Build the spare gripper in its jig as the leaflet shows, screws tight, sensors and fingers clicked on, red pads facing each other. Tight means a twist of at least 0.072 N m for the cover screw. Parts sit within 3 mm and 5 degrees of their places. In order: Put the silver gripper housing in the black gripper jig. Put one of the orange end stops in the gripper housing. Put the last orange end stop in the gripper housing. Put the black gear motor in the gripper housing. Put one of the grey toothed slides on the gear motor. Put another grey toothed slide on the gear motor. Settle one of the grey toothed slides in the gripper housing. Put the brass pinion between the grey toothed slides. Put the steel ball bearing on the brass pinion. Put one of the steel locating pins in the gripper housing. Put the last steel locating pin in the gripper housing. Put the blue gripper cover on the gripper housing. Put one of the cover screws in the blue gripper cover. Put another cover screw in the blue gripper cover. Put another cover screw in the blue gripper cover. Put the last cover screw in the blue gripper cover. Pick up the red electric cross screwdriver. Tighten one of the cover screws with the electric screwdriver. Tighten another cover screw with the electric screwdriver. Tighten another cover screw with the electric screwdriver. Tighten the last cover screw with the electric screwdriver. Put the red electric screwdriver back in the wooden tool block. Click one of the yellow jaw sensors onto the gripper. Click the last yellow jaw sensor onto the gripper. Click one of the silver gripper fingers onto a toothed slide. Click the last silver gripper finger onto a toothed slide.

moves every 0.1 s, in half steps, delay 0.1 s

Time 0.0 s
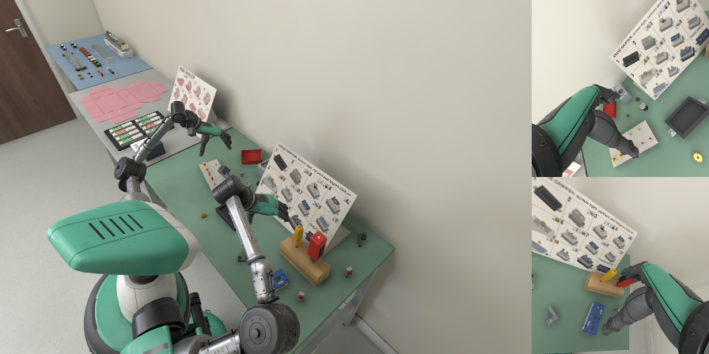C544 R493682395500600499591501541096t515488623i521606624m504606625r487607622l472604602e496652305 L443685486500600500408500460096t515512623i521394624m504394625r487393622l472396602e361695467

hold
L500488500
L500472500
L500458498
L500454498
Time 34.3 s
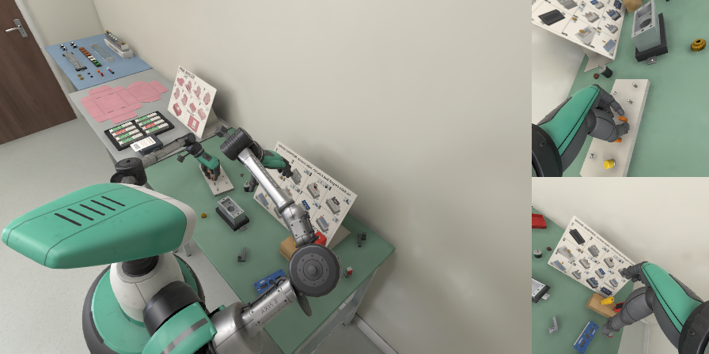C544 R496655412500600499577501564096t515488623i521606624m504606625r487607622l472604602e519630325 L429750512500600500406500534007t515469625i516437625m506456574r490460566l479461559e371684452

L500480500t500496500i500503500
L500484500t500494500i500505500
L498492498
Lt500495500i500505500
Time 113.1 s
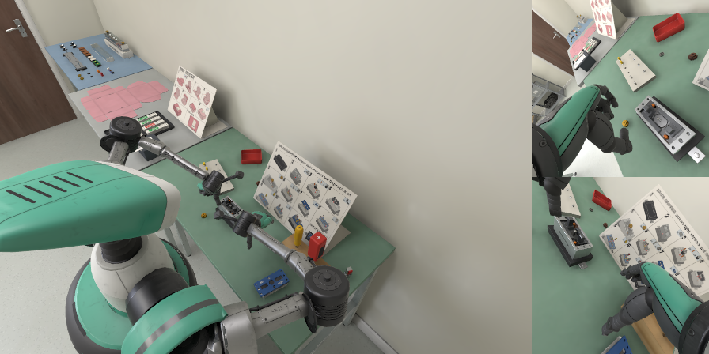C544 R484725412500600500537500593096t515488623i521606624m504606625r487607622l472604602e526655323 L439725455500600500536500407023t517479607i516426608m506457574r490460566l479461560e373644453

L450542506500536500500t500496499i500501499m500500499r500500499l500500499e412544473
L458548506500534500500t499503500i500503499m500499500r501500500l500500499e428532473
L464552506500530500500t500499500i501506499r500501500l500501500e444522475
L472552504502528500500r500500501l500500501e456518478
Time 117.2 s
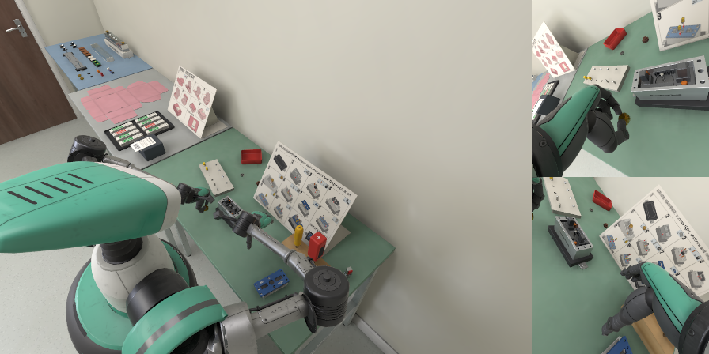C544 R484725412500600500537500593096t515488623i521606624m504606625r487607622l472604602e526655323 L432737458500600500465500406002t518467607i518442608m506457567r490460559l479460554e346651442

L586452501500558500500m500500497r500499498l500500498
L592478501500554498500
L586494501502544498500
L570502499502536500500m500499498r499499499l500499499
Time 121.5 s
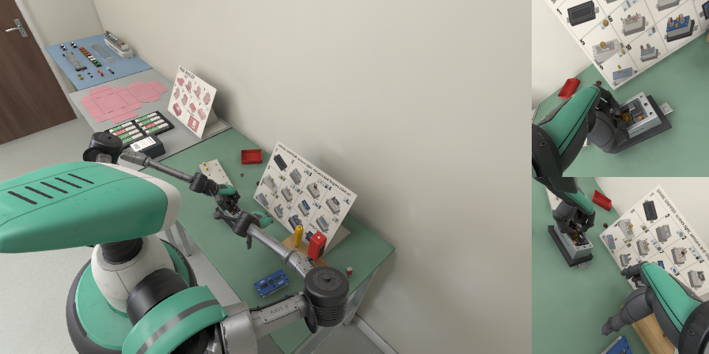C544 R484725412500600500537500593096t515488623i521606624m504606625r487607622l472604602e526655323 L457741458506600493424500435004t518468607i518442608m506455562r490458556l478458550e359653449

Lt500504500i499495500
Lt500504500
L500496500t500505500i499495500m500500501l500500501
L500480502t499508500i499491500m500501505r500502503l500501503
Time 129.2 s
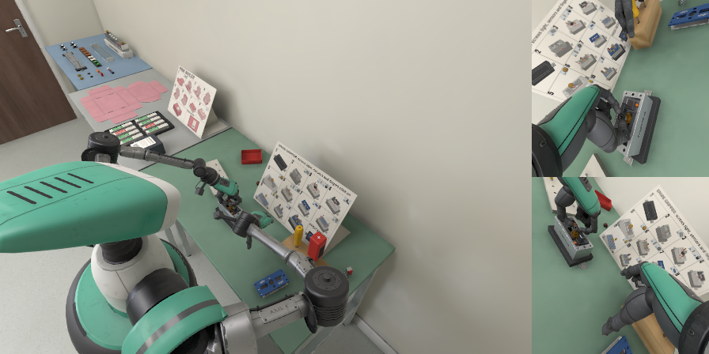C544 R484725412500600500537500593096t515488623i521606624m504606625r487607622l472604602e526655323 L457737458498600500400498508006t518468607i518440608m507455563r490458556l478459551e359653449

L506502498496500514500
L504502498496500510500
L502500500498500506500
hold
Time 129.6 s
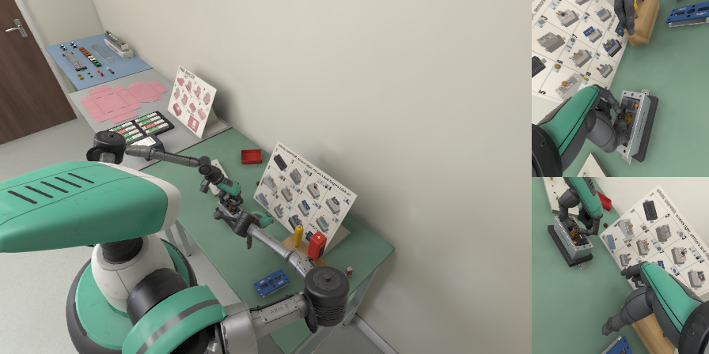C544 R484725412500600500537500593096t515488623i521606624m504606625r487607622l472604602e526655323 L457738458490599497401490509006t518468607i518440608m507455563r490458556l478459551e363653450

hold
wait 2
L500502500500500502500
hold
L498504500
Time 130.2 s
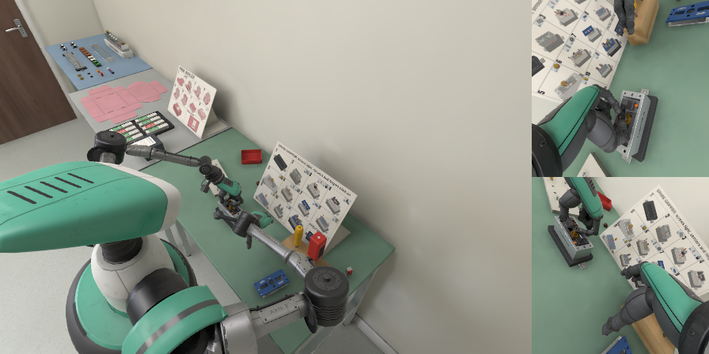C544 R484725412500600500537500593096t515488623i521606624m504606625r487607622l472604602e526655323 L457738458489599497401489509006t518468607i518440608m507455563r490458556l478459551e364653450

L498506500
L500508500t499497498i501506496r500499499l500499499
L500508500
L500508500
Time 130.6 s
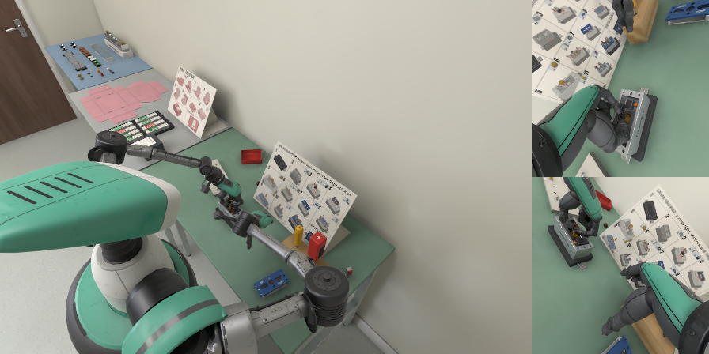C544 R484725412500600500537500593096t515488623i521606624m504606625r487607622l472604602e526655323 L457739458489599497401489509006t518468607i518440608m507455563r490458556l478458551e364654450

L500508500
L500500500
hold
hold
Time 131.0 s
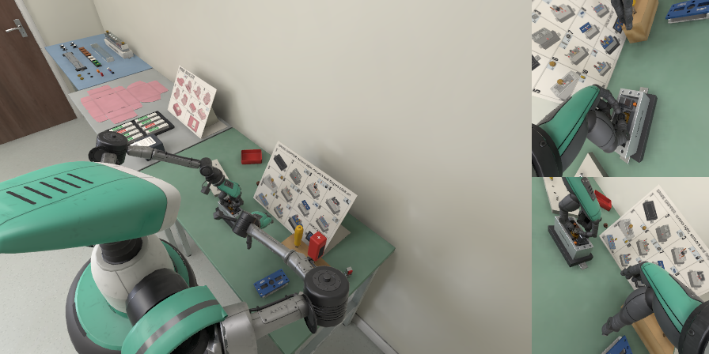C544 R484725412500600500537500593096t515488623i521606624m504606625r487607622l472604602e526655323 L457740458489599497401489509006t518468606i518439608m507455563r490457556l478458551e364654450

hold
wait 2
Li501506497
Lt500499499i501503499
Lt500501500i500499500
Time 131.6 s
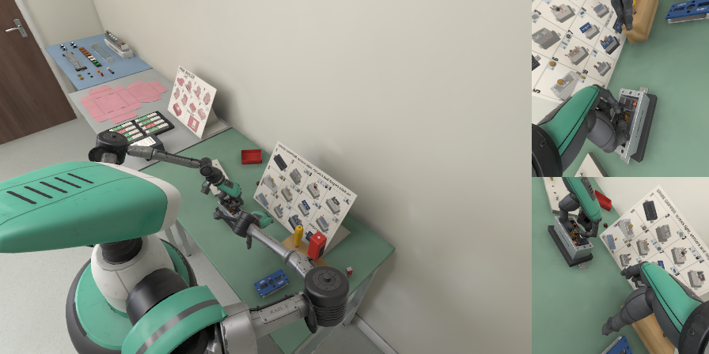C544 R484725412500600500537500593096t515488623i521606624m504606625r487607622l472604602e526655323 L457740458489599497401489509006t518468607i518439608m507455563r490457556l478458551e364654450

hold
Lt500502500i500498500
Lt500503500i500497500
Lt499503500i499496500m500500502r500501501l500501501
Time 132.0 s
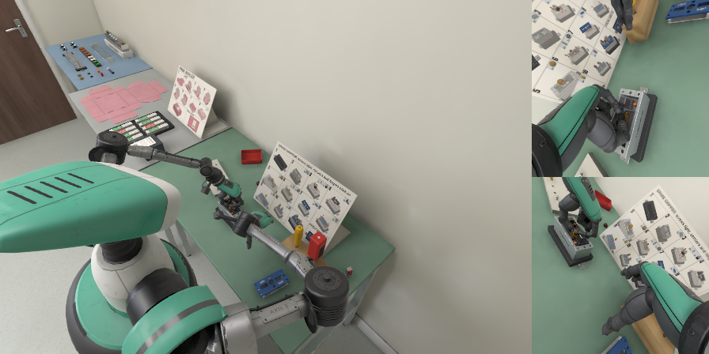C544 R484725412500600500537500593096t515488623i521606624m504606625r487607622l472604602e526655323 L457740458489599497401489509008t518470606i518438608m507455563r490457556l478458551e364654450

Lm500501506r500501502
L500498498r500502506l501502505
L500490498m500500506r500501505l501501504
L500476500m500500506l501501506
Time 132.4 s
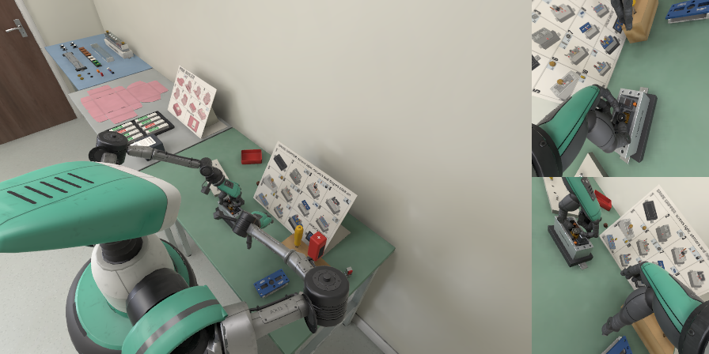C544 R484725412500600500537500593096t515488623i521606624m504606625r487607622l472604602e526655323 L457740458489599497401489509012t517472606i517434608m507456568r490459560l478460554e364654450

L500466500r500500502
L500462500r500500502l500501504
L500464500r500500502l500500502
L500472500m500500501r500500502l500500501
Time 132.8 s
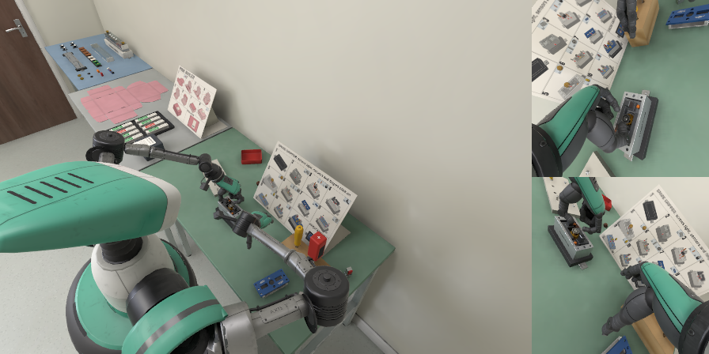C544 R484725412500600500537500593096t515488623i521606624m504606625r487607622l472604602e526655323 L457734458489599498401489509012t517472607i517434608m507457573r490459563l479461558e362652450

L500484500r500500502
L500492500r500500502
hold
hold
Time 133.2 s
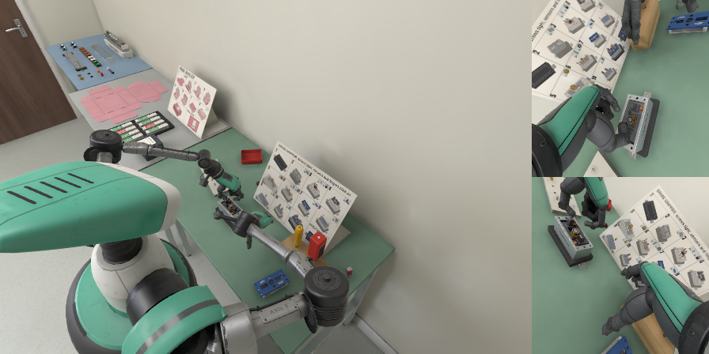C544 R484725412500600500537500593096t515488623i521606624m504606625r487607622l472604602e526655323 L457730458489599497401489509012t517472607i517434608m507457574r490459566l478461559e361651449

hold
Lt500501502i499498503
Lt501507510i498490512
Lt500522517i497475517
Lt499532515i499467512
Lt499532506i500473503
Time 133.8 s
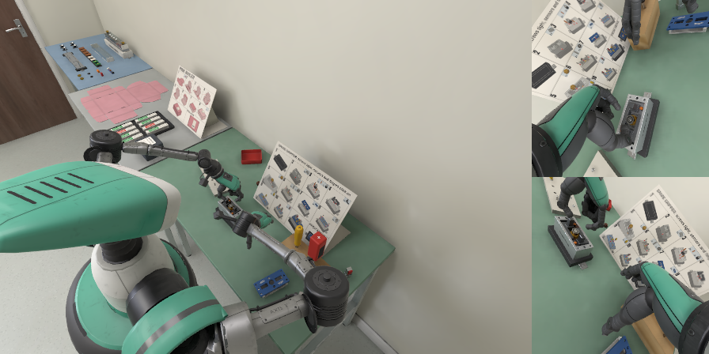C544 R484725412500600500537500593096t515488623i521606624m504606625r487607622l472604602e526655323 L457730458489599497401489509026t518481617i515422621m507457574r490459566l478461559e361651449

Lt498519499i501486498
Lt498508498
hold
hold
